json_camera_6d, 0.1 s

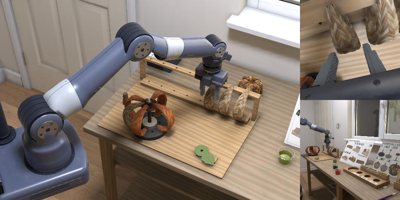R 225 -21 1854, 2 73 68, 86 33 -39, 47. Base. Camera 2115, -2 -73 -68
{"arm": {"position": [0.225, -0.021, 1.854], "rotation": [0.510, -0.593, 0.623, 0.860, 0.334, -0.386], "gripper": 0.047}, "base": [0.000, 0.000, 0.000]}

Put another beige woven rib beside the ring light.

{"arm": {"position": [0.225, 0.002, 1.874], "rotation": [0.510, -0.594, 0.622, 0.860, 0.334, -0.387], "gripper": 0.047}, "base": [0.000, 0.000, 0.000]}
